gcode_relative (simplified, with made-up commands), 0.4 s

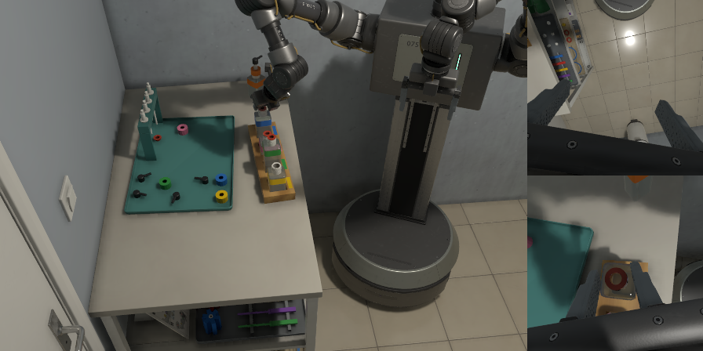R 265 -507 149, -42 -44 -79, -72 70 0, 39. L 457 23 399, 0 0 -100, 0 100 0, 110. Base. Camera 1636 48 1289, -65 -27 -71, -35 94 -4

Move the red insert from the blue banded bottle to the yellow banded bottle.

T1 G91 G1 X0.8 Y0.6 Z2.9 A3.6 B-3.5 C-0.1 S39.3
